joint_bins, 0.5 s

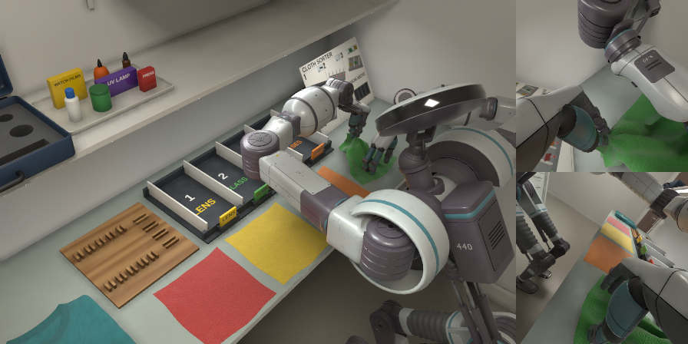R joints -38 80 65 127 118 -68 -67, 440 -393 31, 0 2 -100, 6 100 2, 79, tips 22 9 153, 30 108 155, 6 110 155. L joints 121 -5 -87 83 89 -55 -5, 582 -429 87, -1 -2 -100, 5 100 -2, 0, tips 19 -47 154, 30 -62 155, 5 -62 155. Torso joints 310. Base. Camera -192 963 1131, 53 -57 -63, -72 -69 2

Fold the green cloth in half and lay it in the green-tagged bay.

127 129 124 127 126 132 125 172 128 125 128 128 129 128 128 127 128 128 128 128 128 128 128 128 0 128 128 128 128 128 128 128 128 128 128 128 128 128
